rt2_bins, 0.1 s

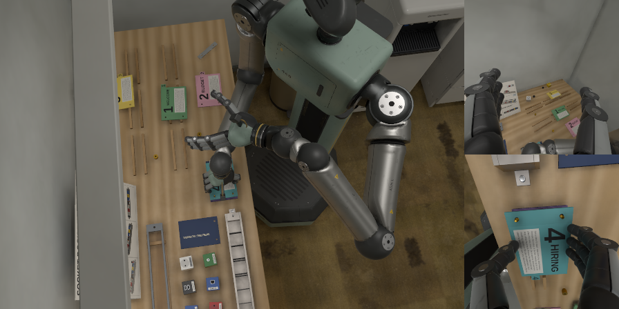R 412 -75 55, 0 -1 -100, 77 -64 1, 80, tips 0 -48 145, 23 50 147, 0 50 147, -23 50 147. L 423 -107 622, 31 -92 -24, -94 -33 4, 126, tips 0 76 145, 23 -74 147, 0 -74 147, -23 -74 147. Base. Camera 744 288 1758, -24 -23 -94, -67 74 -1

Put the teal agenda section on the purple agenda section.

0 128 128 122 128 128 128 124 128 128 128 128 128 128 128 128 128 128 128 128 128 128 128 128 128 128 0 128 128 128 128 128 128 128 128 128 128 128 128 128 128 128
